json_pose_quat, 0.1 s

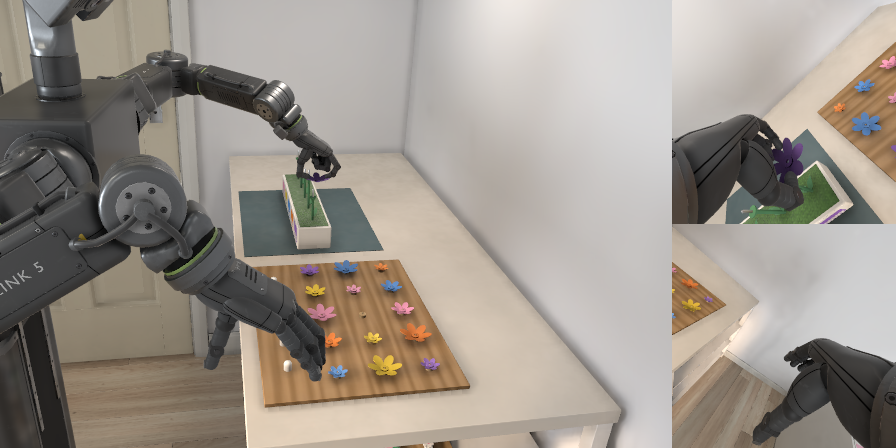R 360 -440 286, 0 0 -100, 100 0 0, 81, tips 13 -10 103, 18 89 104, 3 90 105, -11 90 102, -24 88 86. L 461 353 172, 0 0 -100, -100 -8 0, 21, tips 14 -16 91, 14 -62 92, 5 -36 56, -8 -34 50, -18 -34 45. Base. Camera 376 -924 661, 9 90 -42, 100 -8 4
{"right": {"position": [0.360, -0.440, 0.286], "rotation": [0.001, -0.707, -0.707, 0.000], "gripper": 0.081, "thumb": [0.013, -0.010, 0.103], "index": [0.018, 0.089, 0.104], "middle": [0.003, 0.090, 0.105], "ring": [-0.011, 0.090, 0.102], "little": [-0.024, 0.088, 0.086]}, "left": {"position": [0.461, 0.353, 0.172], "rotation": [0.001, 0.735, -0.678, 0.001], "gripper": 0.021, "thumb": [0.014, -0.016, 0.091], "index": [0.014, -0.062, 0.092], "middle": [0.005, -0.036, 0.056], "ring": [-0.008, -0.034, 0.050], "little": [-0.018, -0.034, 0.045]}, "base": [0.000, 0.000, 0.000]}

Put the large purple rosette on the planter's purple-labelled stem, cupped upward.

{"left": {"position": [0.455, 0.380, 0.175], "rotation": [0.001, 0.739, -0.674, -0.002], "gripper": 0.006, "thumb": [0.014, -0.019, 0.090], "index": [0.015, -0.057, 0.091], "middle": [0.005, -0.036, 0.057], "ring": [-0.008, -0.034, 0.051]}}
